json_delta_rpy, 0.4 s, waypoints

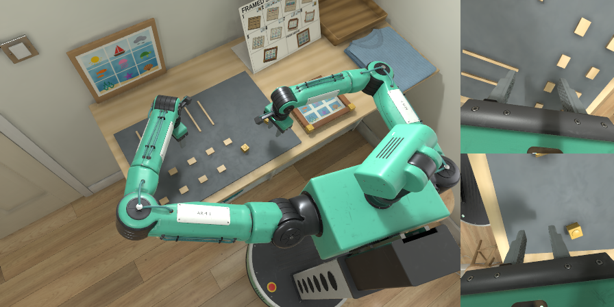R 462 98 87, 0 -1 -100, 93 36 0, 37. L 511 483 129, -1 -1 -100, -89 -45 1, 70. Base. Camera -68 481 1188, 39 -15 -91, -29 -96 3

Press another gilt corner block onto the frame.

{"right": {"position": {"x": -13.7, "y": 122.7, "z": -15.4}, "rotation": {"roll": 0.5, "pitch": 0.0, "yaw": 2.6}}, "left": {"position": {"x": 0.2, "y": 0.5, "z": -0.5}}}
